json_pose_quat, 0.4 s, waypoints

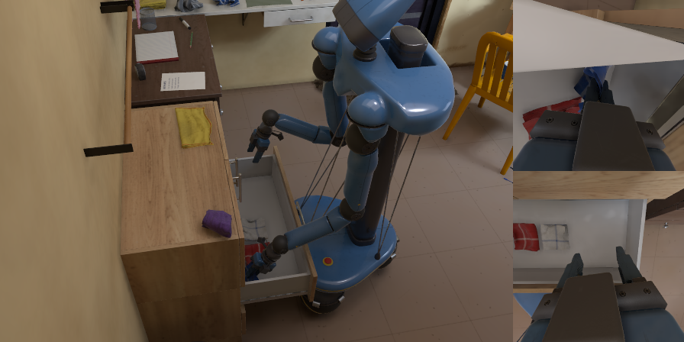R 364 -274 603, 34 0 -94, 17 -98 6, 64. L 460 221 377, 56 0 -83, 83 -1 56, 7. Base. Camera 643 1333 2124, -13 -70 -71, -98 17 1
{"right": {"position": [0.364, -0.274, 0.603], "rotation": [0.014, 0.981, 0.092, 0.173], "gripper": 0.064}, "left": {"position": [0.460, 0.221, 0.377], "rotation": [0.208, 0.677, 0.674, 0.210], "gripper": 0.007}, "base": [0.000, 0.000, 0.000]}

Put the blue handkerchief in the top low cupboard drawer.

{"right": {"position": [0.364, -0.274, 0.604], "rotation": [0.015, 0.980, 0.094, 0.173]}, "left": {"position": [0.434, 0.221, 0.360], "rotation": [0.158, 0.691, 0.687, 0.159], "gripper": 0.003}}
